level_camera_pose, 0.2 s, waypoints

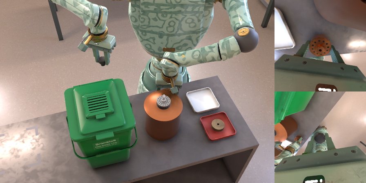R -153 857 866, 1 100 0, -93 1 37, 32. L 113 1095 879, -2 100 1, -100 -2 7, 67. Base. Camera 1131, -2 77 64, 100 2 0
R462714467501600500407501537032 L528774470498600501400498507067 B500500500

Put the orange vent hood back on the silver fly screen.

R462714467501600500407501537022 L529766470498600501400498507061
